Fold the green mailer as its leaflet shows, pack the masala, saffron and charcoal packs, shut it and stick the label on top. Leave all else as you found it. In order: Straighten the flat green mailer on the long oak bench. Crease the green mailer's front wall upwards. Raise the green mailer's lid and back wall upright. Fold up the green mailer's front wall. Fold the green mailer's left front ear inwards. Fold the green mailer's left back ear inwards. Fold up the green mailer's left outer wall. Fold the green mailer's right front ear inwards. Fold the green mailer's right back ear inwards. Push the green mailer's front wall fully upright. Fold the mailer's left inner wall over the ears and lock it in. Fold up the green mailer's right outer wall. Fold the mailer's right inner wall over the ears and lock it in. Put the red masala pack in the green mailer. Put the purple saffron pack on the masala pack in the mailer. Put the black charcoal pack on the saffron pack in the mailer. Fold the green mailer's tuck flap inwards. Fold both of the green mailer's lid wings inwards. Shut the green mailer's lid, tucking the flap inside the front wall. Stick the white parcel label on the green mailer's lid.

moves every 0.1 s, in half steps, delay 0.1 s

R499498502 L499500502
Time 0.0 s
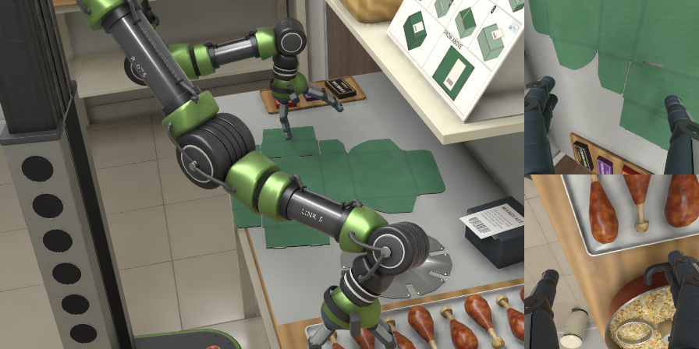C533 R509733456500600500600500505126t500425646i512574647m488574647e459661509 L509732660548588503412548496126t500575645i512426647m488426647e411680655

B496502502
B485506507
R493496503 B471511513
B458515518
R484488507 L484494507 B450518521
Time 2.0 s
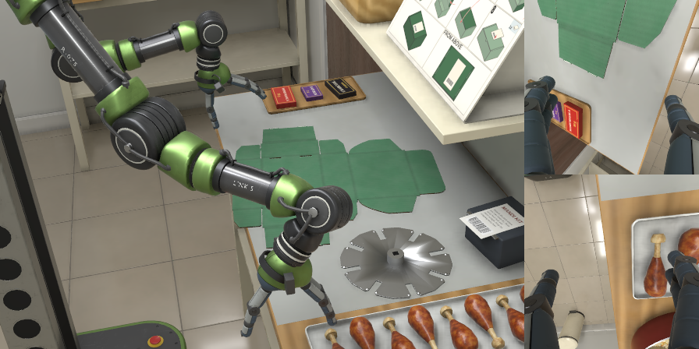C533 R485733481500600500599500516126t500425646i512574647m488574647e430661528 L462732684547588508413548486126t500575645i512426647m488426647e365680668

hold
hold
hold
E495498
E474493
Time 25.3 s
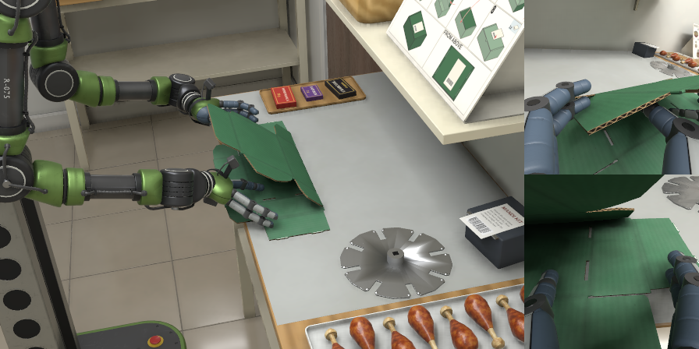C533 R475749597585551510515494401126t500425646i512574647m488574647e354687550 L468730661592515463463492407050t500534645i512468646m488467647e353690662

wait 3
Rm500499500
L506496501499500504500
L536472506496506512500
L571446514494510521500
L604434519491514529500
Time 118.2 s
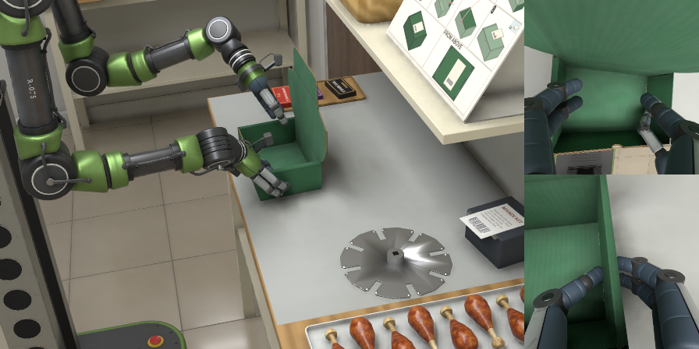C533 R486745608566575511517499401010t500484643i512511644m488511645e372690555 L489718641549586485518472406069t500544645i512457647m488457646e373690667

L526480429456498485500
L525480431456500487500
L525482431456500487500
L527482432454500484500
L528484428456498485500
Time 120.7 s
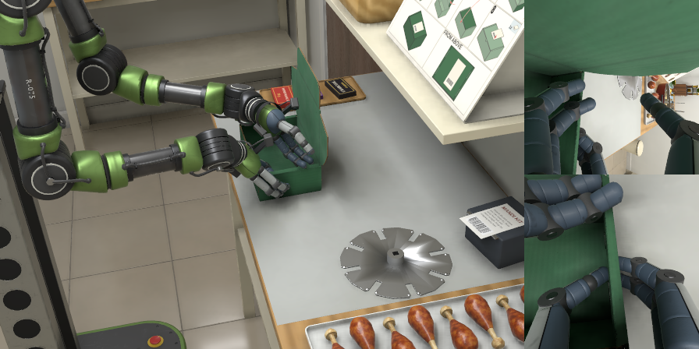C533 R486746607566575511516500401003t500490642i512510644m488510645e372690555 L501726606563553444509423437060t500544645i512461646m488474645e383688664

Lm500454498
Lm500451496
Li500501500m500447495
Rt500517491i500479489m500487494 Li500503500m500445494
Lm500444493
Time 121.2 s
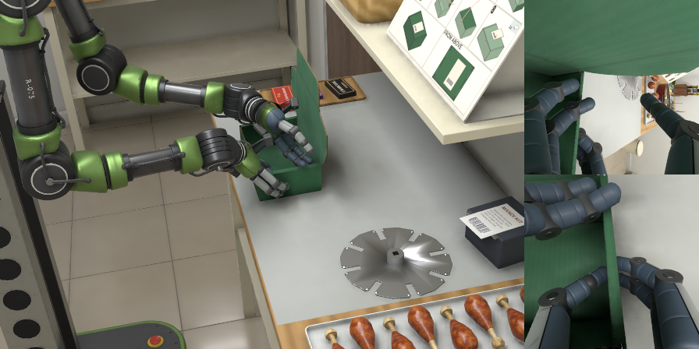C533 R486746607566575511516500401003t500489643i512510644m488510645e372690555 L501726606563554444509423437063t500544645i512454646m488473645e383688664

Rt500516492i500480489m500488495 Lm500443492
Lm500443491
Ri500481490 L498532500i500501500
Rt500516492
hold
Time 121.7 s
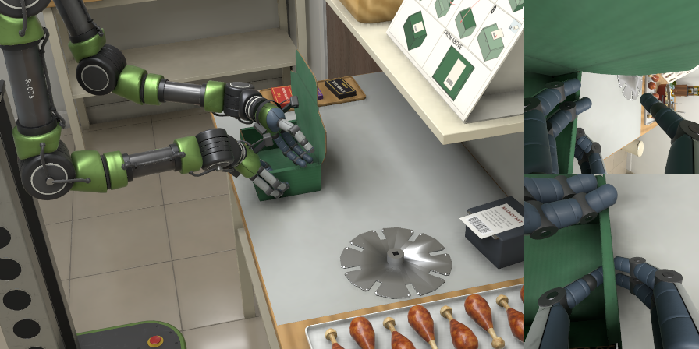C533 R486746608566575511516500401004t500489643i512509644m488510645e372690555 L501725606563554444510423437065t500544645i512456646m488468645e383689664

Rt500515493i500483491m500489496
Rm500490496
Rt500515493
Rt500514493i500484491m500491496 L498536500
L498540500
hold
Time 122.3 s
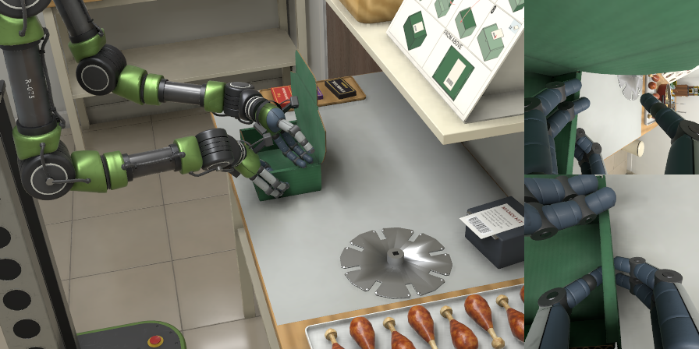C533 R486746608566574511517500401004t500488643i512509644m488510645e372690555 L502725606563554444510423436065t500544645i512456646m488467645e383689664

L498540500
Rt500513494m500491497 Lm500447491
hold
Rt500514494i500483491m500490497
hold
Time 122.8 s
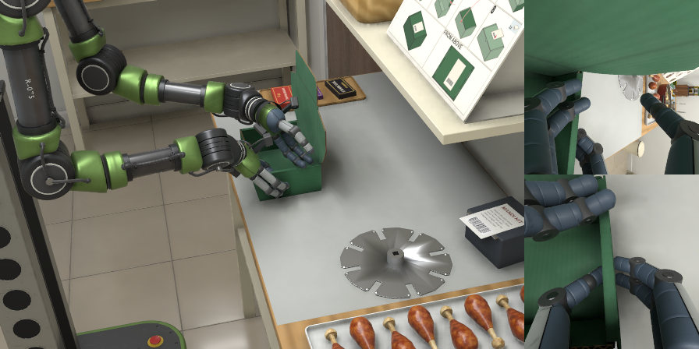C533 R486746608566574511517500401004t500488644i512509644m488510646e372690555 L502726606563554444509423436065t500544645i512457646m488467645e383688664

Rt500509497i500489495m500494498
R502496498t500502499i500498499m500499499 L498540498
R503496494t500499500i500501500m500501500
R503498492t500498500i500502500m500503500
R502504490t500497500i500504500m500504500
R504506490t500494500i500507501m500509500
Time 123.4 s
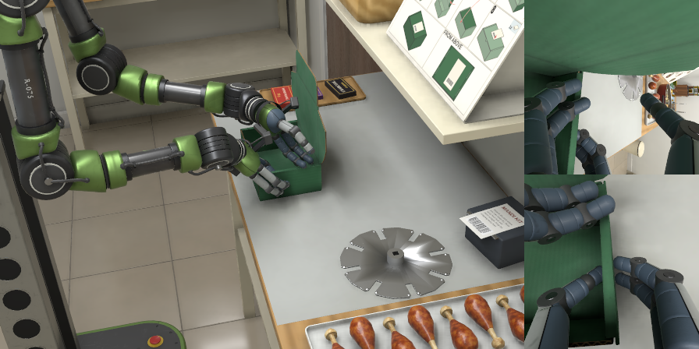C533 R486744607566574511517500401009t500485645i512511644m488512646e372690555 L502726606563554444509423436065t500544645i512457646m488467645e383688664

R504506490t500483500i500517501m500517500 L499530494
R506504491t500472499i500524501m500524500 L501504480
R505504493t500475500i500524501m500524500 L501486472
Rt500487500i500517501 L500488474
Lm500459491
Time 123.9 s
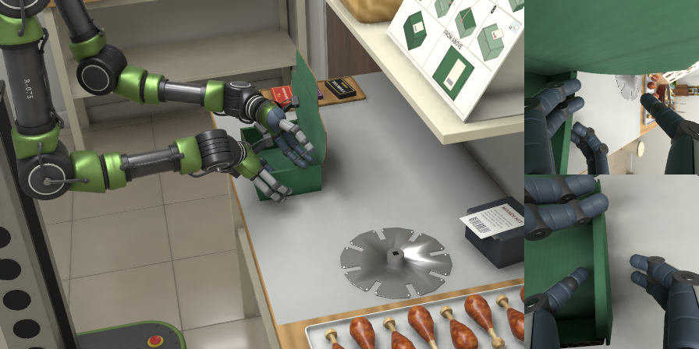C533 R486745605566574511517500401063t500457645i512537646m488538647e372690555 L502723603563554444509423436073t500544645i512457646m488451645e383689663

Lm500467492
Lm500473493
Lm500476494
R500500500 Lm500479496
Lm500481497
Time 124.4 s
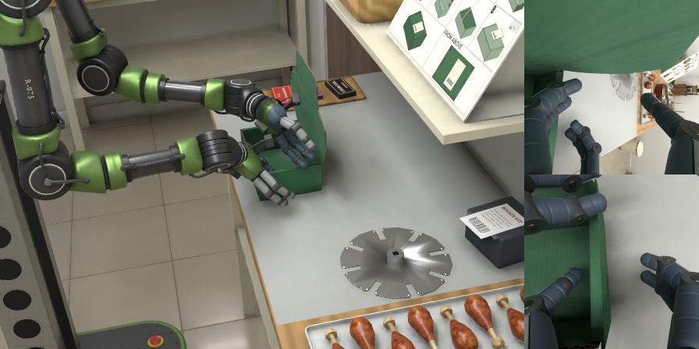C533 R486745605566574511517500401070t500456645i512542647m488543646e372690555 L502721602563554444509423436077t500544645i512457646m488444645e383688663

R500500498 L494506499m500484498
R501500496 L490476496m500485498
R499498496 L488450496m500488499
R498494502 L485436508m500494499
R493476507 L479438529m500512502
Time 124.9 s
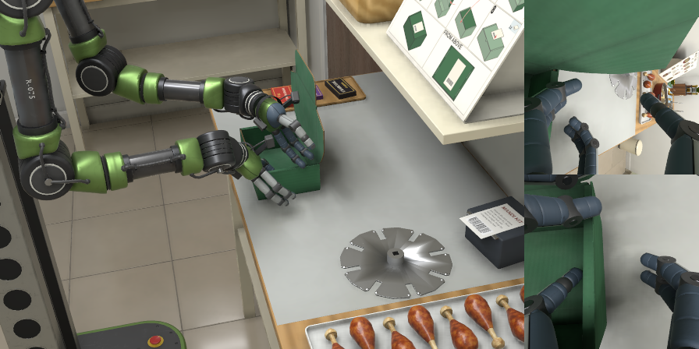C533 R487745605566574511517500401070t500456645i512542647m488543646e371690555 L502717602563554444509423437082t500544645i512457646m488434645e381689663

R490440511 L467456568m500520502
R487410508 L458470598502500498500m500520501
R484392497502500502500 L450484618507500497500
R480398474501500504500 L450494621515498496500
R478422438503498509500 L448502621523498496500
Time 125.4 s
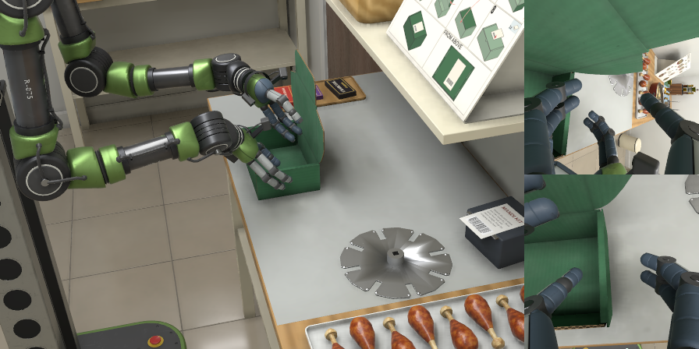C533 R485730606565575512517500401070t500456645i512542647m488543646e369690554 L494709619563554445509424435071t500544645i512457646m488455646e370691667

R477448407504496511500 L446508619529496495500
R476468389504494515500 L444512619532496493500
R474478384504494515500 L444514619534496493500
R475480382504496515500 L444514619534496493500
R478484397504496513500 L446514619535496494500
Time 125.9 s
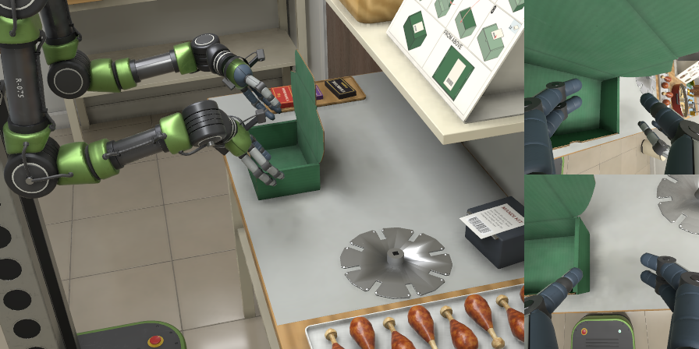C533 R480721588559579515520504402070t500456645i512542647m488543646e365690558 L484711642567561457507437423070t500544645i512457646m488456646e360691667

R485490431 L446514619535496494500
L444514619535496494500
L444514619535496494500
R498498498 L444514621535496494500
L444514621535496494500
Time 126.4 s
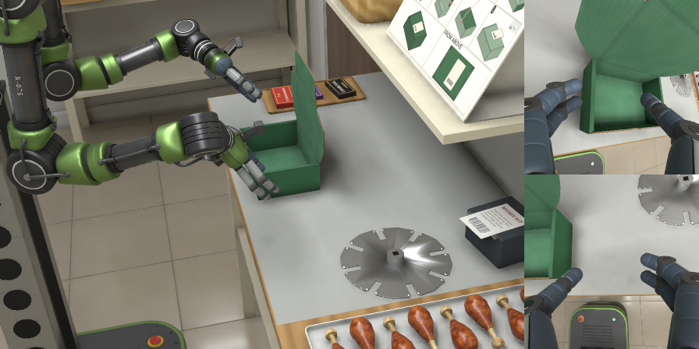C533 R477719574554582518521507403070t500456645i512542647m488543646e367690561 L472714670571566476507460409070t500544645i512457646m488456646e352690662

L444514621535496494500
L446514619535496494500
R498500500 L446514619535496494500
L446514621535496494500
L452512606532496493500
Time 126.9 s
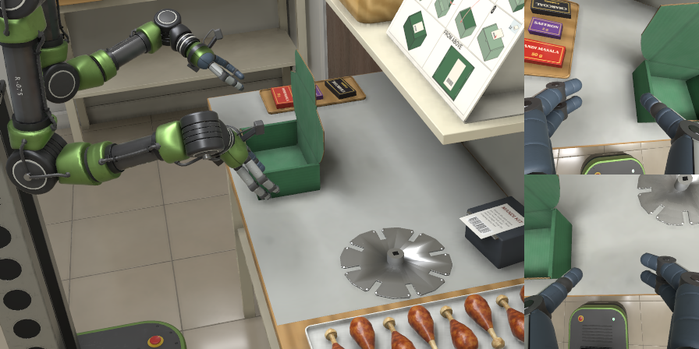C533 R477719574554582518521507403070t500456645i512542647m488543646e367690560 L461717694575566493508481402070t500544645i512457646m488456646e353690659

L468508570
L484504534
hold
hold
hold
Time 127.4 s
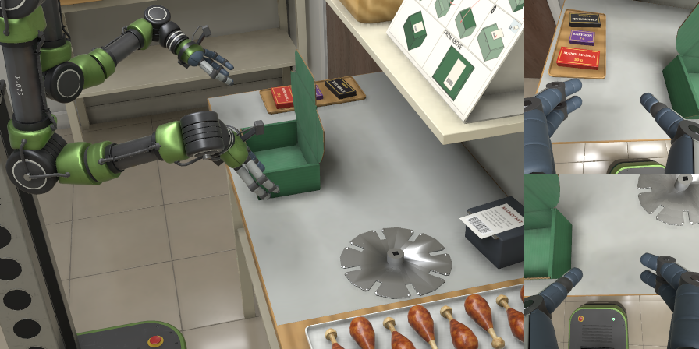C533 R477719575554582518521507403070t500456645i512542647m488543646e367690560 L455719708577564503509494401070t500544645i512457646m488456646e355690658

hold
hold
L496498499
R496498499 L494496501
hold
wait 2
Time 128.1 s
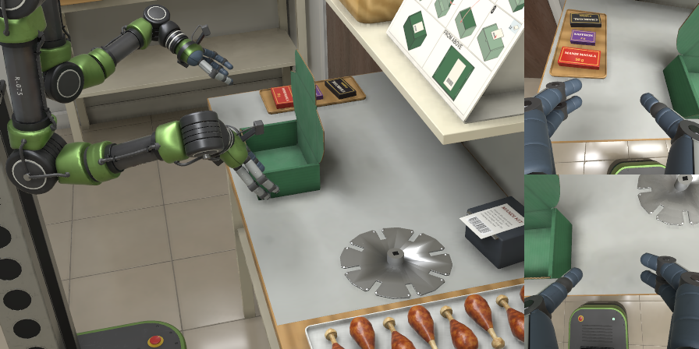C533 R477719574554582518521507403070t500456645i512542647m488543646e367690561 L455719708577564503509494401070t500544645i512457646m488456646e355690658

hold
B506497500
B519491500
R502502498500500502500 B533484500
B542480500
B546479500
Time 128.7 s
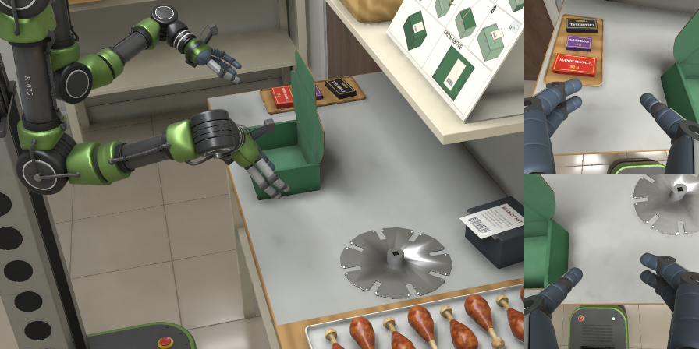C533 R486718572554582517521507402070t500456645i512542647m488543646e375690558 L464718705577563503509494401070t500544645i512457646m488456646e363690656

B542480500
R496496501 B532485500
L488496502 B517492500
hold
hold
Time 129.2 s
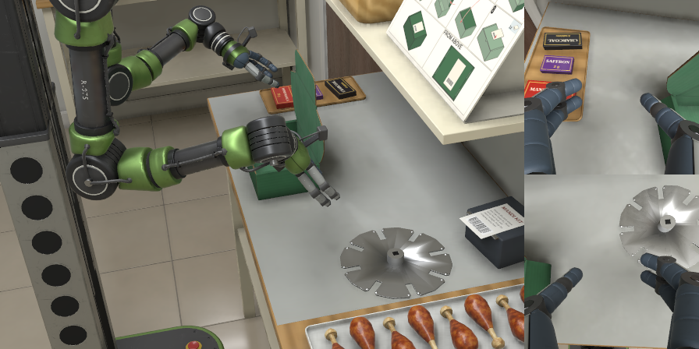C533 R507719566553583518521508403070t500456645i512542647m488543646e395690552 L485719699576564503509494401070t500544645i512457646m488456646e383690649

hold
hold
hold
hold
hold
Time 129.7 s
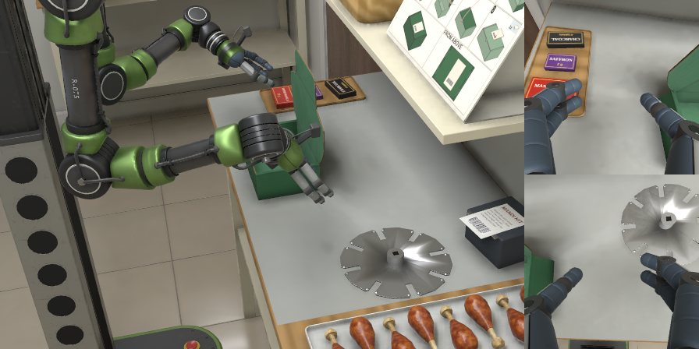C533 R505719567553583518521507402070t500456645i512542647m488543646e395690552 L483719700577564503509494401070t500544645i512457646m488456646e383690650

hold
hold
hold
hold
hold
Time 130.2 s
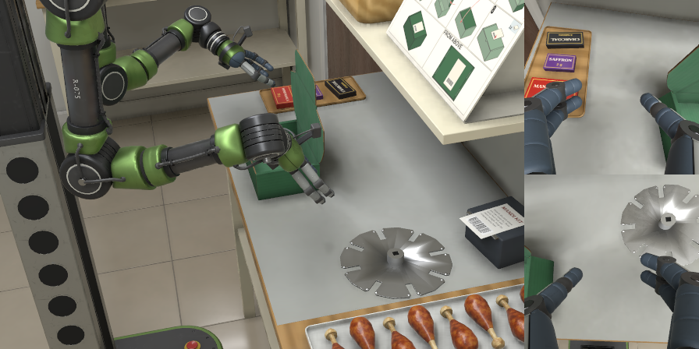C533 R505718566553583518521507402070t500456645i512542647m488543646e395690552 L483719700577564503509494401070t500544645i512457646m488456646e383690650

L503504509495486505500t500504500i500496500m500496500
L505506519488472510500t500511500i500490500m500490500
L506508525483462516500t500510500
R496498499 L508508528483460516500
L510510528483460517500
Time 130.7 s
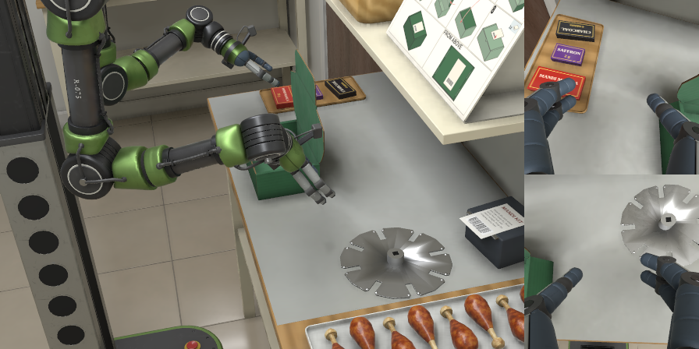C533 R505719566553583518521507403070t500456645i512542647m488543646e395690552 L484720703571569510525489404088t500553646i512448647m488448647e383690650

L509510530483460517500
L510510528481458515500
L510510528481458515500
L510510528483458516500
L509510530483460517500
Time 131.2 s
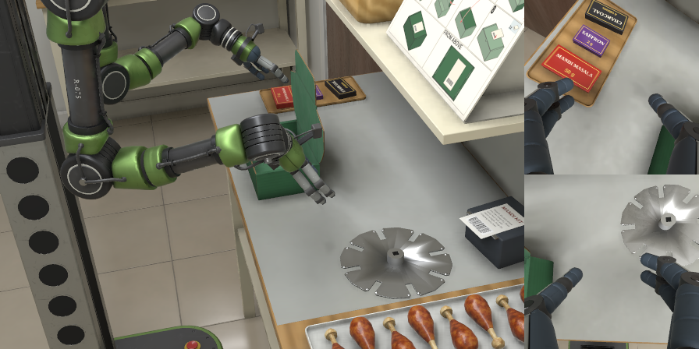C533 R505719566553583518521507402070t500456645i512542647m488543646e395690552 L487723710556580521557481420090t500554645i512447646m488447646e384690653

L509510530483458517500
L509510530483458516500
L511510530483458516500
L511510530483460516500
L509510530483460517500
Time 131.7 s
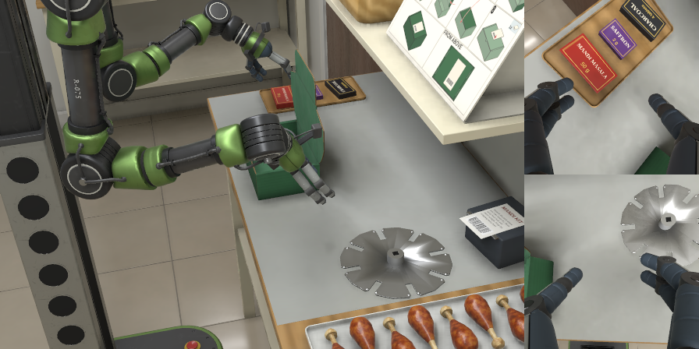C533 R505719566553583518521507402070t500456645i512542647m488543646e395690552 L489726717538589524580481443090t500554645i512447646m488447646e389691657

L509510530483458517500
L509510530483458517500
L511510530483458516500
L511510532483460516500
L511510532483460516500
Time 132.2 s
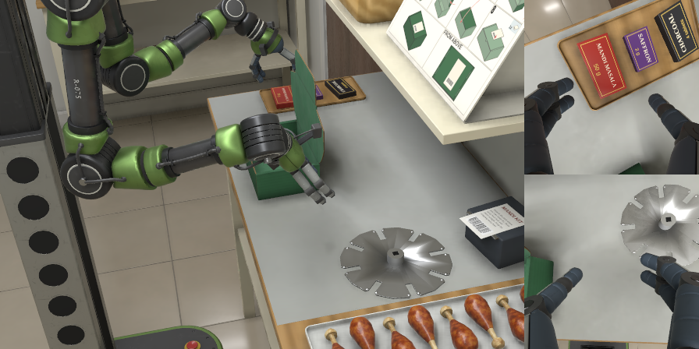C533 R505719566553583518521507403070t500456645i512542647m488543646e395690552 L491729724519596521595487473090t500554645i512447646m488447646e396691664

L511510532483460517500
L511510532483458517500
L509510532483458517500
L509510530483460516500
L505506519488472510500
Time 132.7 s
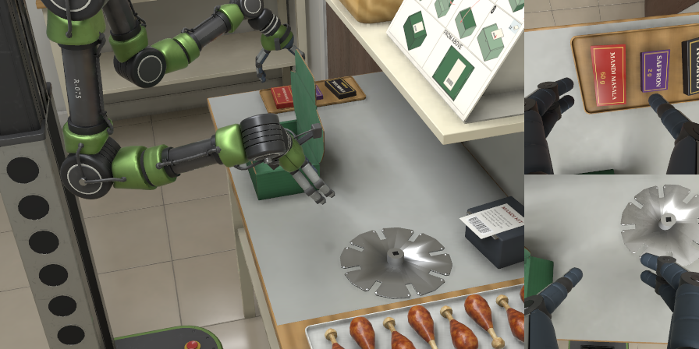C533 R505719566553583518521507402070t500456645i512542647m488543646e395690552 L493731730503599513600496501090t500554645i512447646m488447646e404689670

hold
hold
L498498500
hold
hold
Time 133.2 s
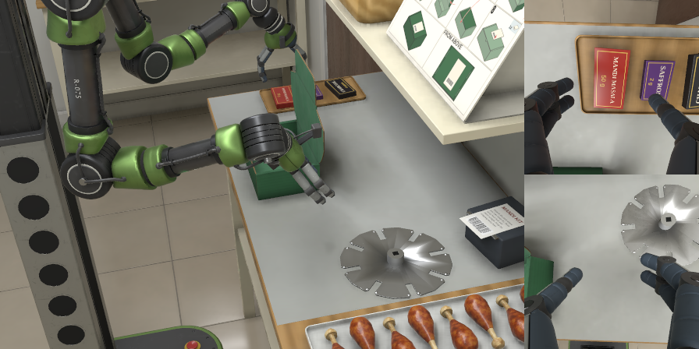C533 R505719566553583518521507402070t500456645i512542647m488543646e395690552 L493732732499600509599500510090t500554645i512447646m488447646e408688673

L496530499500498500500t500492500i500509500m500509500
L496560497t500488500i500512500m500513500
L494582497t500488500i500512500m500513500
L494584497500498500500t500488500i500512500m500512500
L496566497t500488500i500512500m500512500
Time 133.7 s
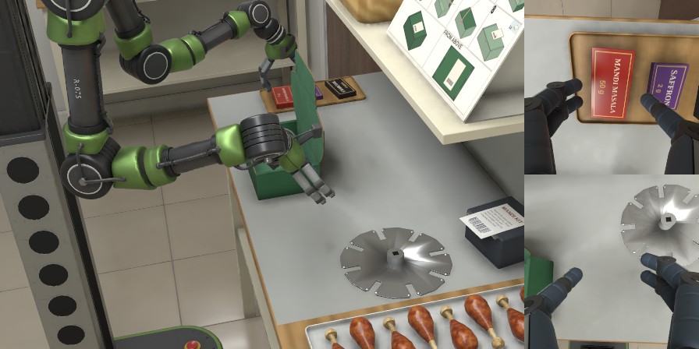C533 R505719566553583518521507402070t500456645i512542647m488543646e395690552 L493742732499600508599500511067t500543646i512459646m488459646e408688672

L496544497t500498500i500502500m500502500
L498522500t500494499i500504500m500505500
Lt500490498i500507499m500507499
L498504500t500489498i500509499m500509499
Lt500489498i500510498m500511499
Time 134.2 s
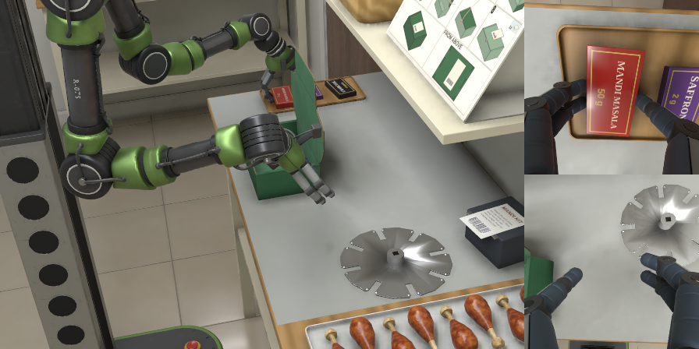C533 R505719566553583518521507403070t500456645i512542647m488543646e395690552 L493749732499600508599500512054t500535645i512465647m488464646e408688672

hold
hold
Lm500510499
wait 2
L498492500
L494476497
L476442486502504498500
L454410470502510498500
L435396449502518498500
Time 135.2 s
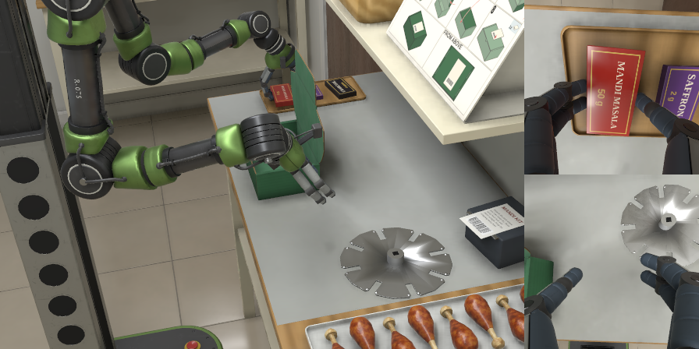C533 R505719567553583517521507402070t500456645i512542647m488543646e395690552 L491744731499600509599500510052t500535645i512465646m488465646e404689670

L428398432500526498500
L439414415502534498500
L455432403502542498500
L474452397502546498500
L487468394502550498500
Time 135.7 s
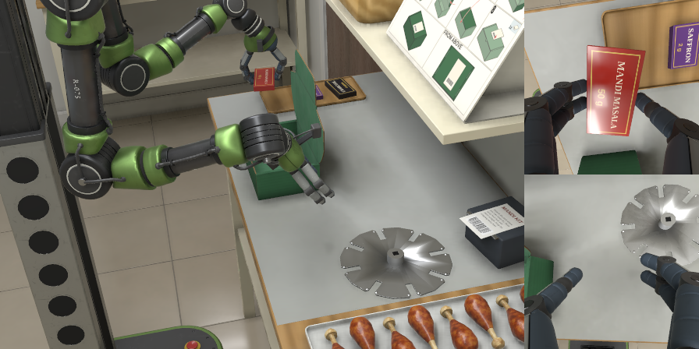C533 R505718566553583518521507402070t500456645i512542647m488543646e395690552 L479725715503599511599498488052t500535645i512465646m488465646e392691660

L495478392502550498500
L499482392502550498500
L501484395502550498500
L501486395503550496500
L503488395503550496500
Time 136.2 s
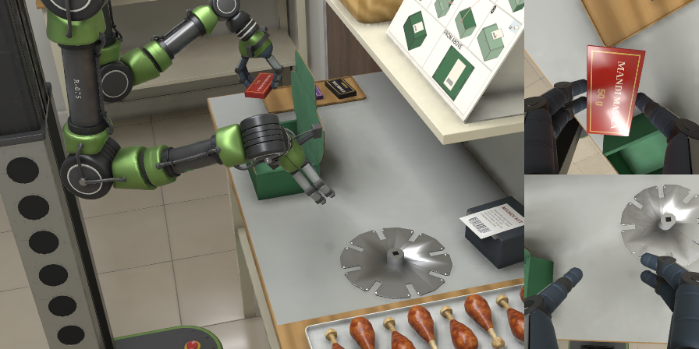C533 R505719566553583518521507402070t500456645i512542647m488543646e395690552 L479721694508599512590498457052t500535645i512465646m488465646e385691656

L503492395503548496500
L505496397503548496500
L505500397503548494500
L507504398503548492500
L506508400505548493500
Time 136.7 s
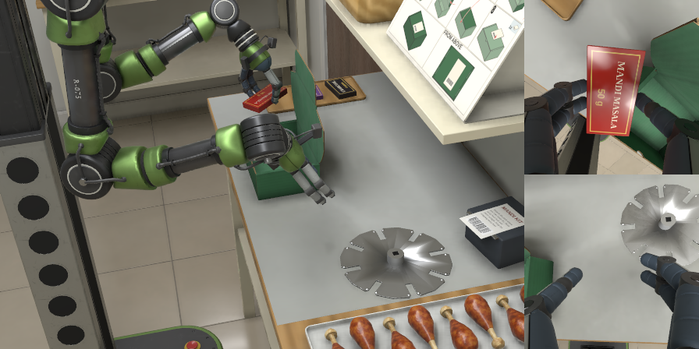C533 R505719566553583518521507402070t500456645i512542647m488543646e395690552 L480720670515598511566498425052t500535645i512465646m488465646e380690657

L508508400506548491500
L508510400506550491500
L509514398503550492500
L510522400503548494500
L512550413503542496500
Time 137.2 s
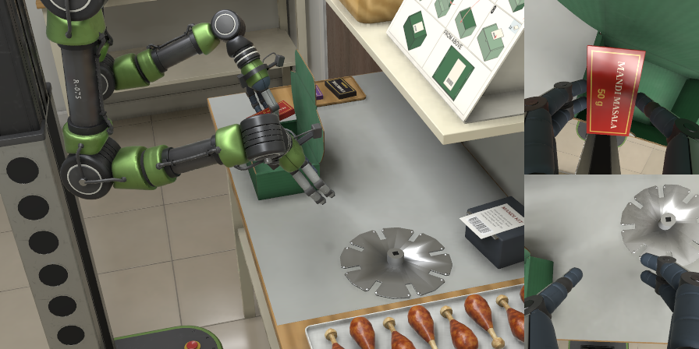C533 R505719566553583518521507402070t500456645i512542647m488543646e395690552 L482722651523597509538499408052t500535645i512465646m488465646e379690659

L516580428502536502500
L518610454499524508500
L518620479498512512500
L511600496
L504566501497500504500
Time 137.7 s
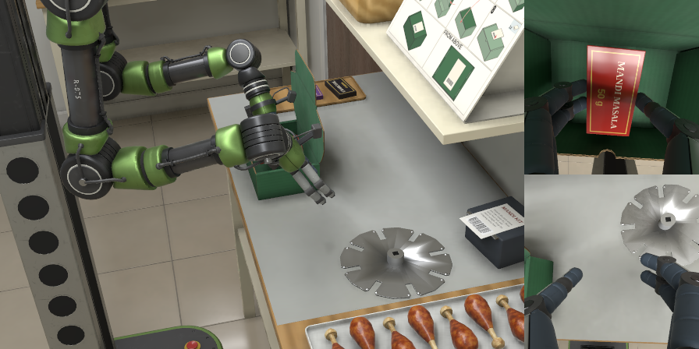C533 R505719566553583518521507402070t500456645i512542647m488543646e395690552 L486739637522597504516501401052t500535645i512465646m488465646e385691660

L498534502
hold
hold
hold
hold
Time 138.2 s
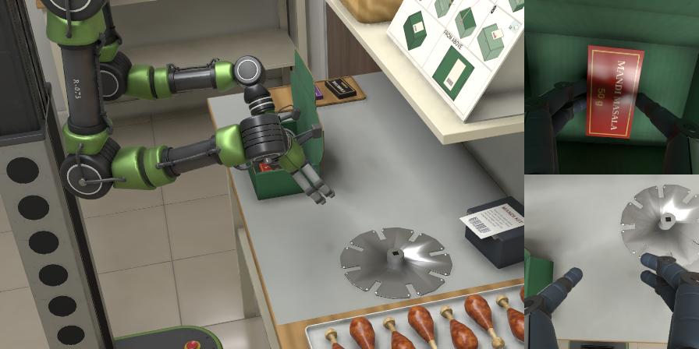C533 R505719566553583518521507403070t500456645i512542647m488543646e395690552 L487748637520598503516500401052t500535645i512465646m488465646e386691660

Lt500492499i500507499m500507499
Lt500497500i500502500m500503500
Lt500501500i500499500m500499500
Lt500502500i500498500m500498500
Lt500503500i500497500m500497500
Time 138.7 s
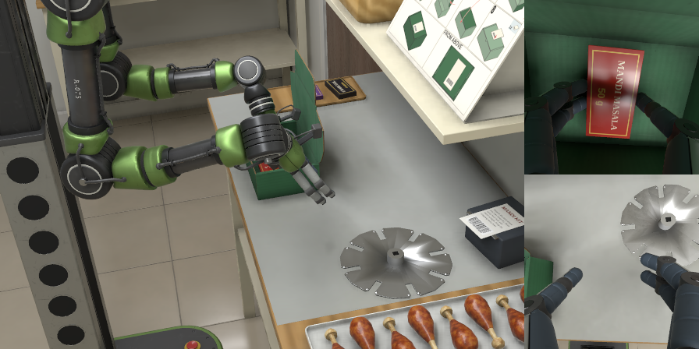C533 R505719566553583518521507403070t500456645i512542647m488543646e395690552 L487748637520598503516500401055t500537645i512464647m488464646e386691660

Lt500504500i500496500m500496500
Lt500512500i500489500m500488500
Lt500512500i500489500
Li500491500m500491500
hold
